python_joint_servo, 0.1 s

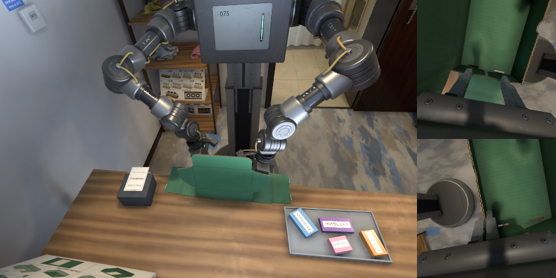R joints 82 25 -122 101 -38 -7 -110, 459 -111 49, -1 34 -94, 100 1 0, 3. L joints 89 12 -124 86 -43 4 -104, 531 76 77, 0 -21 -98, -100 0 0, 58. Torso joints 847. Base. Camera 1038 55 817, -67 -18 -72, -16 98 -10
right.servo_j([1.431, 0.439, -2.123, 1.768, -0.657, -0.125, -1.914])
right.gripper.move(0.003)
left.servo_j([1.551, 0.203, -2.171, 1.506, -0.759, 0.067, -1.817])
left.gripper.move(0.058)
torso.move(0.847)
base.move(0.000, 0.000, 0.000)

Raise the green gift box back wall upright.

right.servo_j([1.431, 0.442, -2.122, 1.768, -0.653, -0.125, -1.917])
right.gripper.move(0.000)
left.servo_j([1.542, 0.197, -2.175, 1.492, -0.757, 0.071, -1.822])
